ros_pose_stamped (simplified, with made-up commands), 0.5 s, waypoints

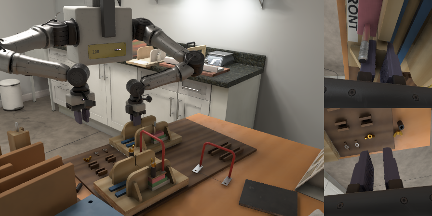R 438 -292 250, 0 0 -100, 8 -100 0, 18. L 324 17 120, 1 0 -100, 100 8 1, 11. Base. Camera 1436 -668 698, -74 56 -36, 60 80 3
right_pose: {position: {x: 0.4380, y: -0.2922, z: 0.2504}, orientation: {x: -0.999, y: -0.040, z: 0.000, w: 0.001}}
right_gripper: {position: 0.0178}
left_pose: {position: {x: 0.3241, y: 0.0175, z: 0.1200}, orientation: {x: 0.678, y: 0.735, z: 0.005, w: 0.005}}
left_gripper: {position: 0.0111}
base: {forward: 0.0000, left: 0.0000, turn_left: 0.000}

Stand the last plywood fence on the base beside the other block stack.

right_pose: {position: {x: 0.4366, y: -0.2915, z: 0.2498}, orientation: {x: -0.999, y: -0.040, z: 0.000, w: 0.001}}
left_pose: {position: {x: 0.3241, y: 0.0184, z: 0.1180}, orientation: {x: 0.678, y: 0.735, z: 0.005, w: 0.005}}
left_gripper: {position: 0.0261}
base: {forward: -0.0001, left: 0.0000, turn_left: 0.000}
